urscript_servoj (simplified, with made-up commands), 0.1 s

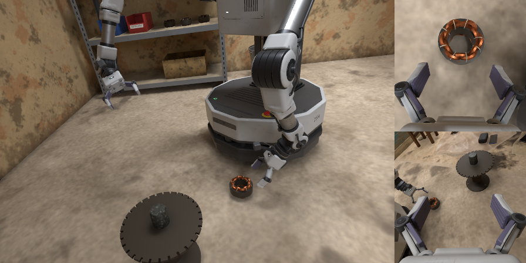R joints 103 11 80 79 -66 41, 624 -144 421, 17 90 -40, 93 -28 -25, 96. L joints 61 9 93 -36 65 -23, 342 220 74, 46 -42 -78, -67 -74 0, 96. Torso joints 222. Camera 918 658 727, -51 -69 -51, -75 65 -13
right: servoj([1.7980, 0.1991, 1.3926, 1.3724, -1.1544, 0.7103])
right: rq_move(0)
left: servoj([1.0653, 0.1607, 1.6246, -0.6337, 1.1381, -0.4101])
left: rq_move(0)
set_torso([0.222])

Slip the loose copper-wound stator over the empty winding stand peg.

left: servoj([1.0339, 0.1322, 1.5460, -0.6205, 1.1026, -0.3744])
